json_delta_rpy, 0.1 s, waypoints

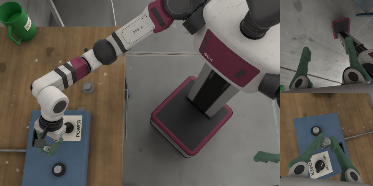R 675 -223 154, 61 21 -76, 32 -95 0, 15. L 271 288 368, 0 0 -100, 0 -100 0, 100. Camera 516 66 1050, -21 -23 -95, -71 70 -1

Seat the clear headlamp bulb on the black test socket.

{"right": {"position": {"x": 6.5, "y": 11.5, "z": -0.7}, "rotation": {"roll": 0.1, "pitch": -0.1, "yaw": -0.1}, "grip": 0.00}, "left": {"position": {"x": -0.6, "y": -0.3, "z": 0.0}}}
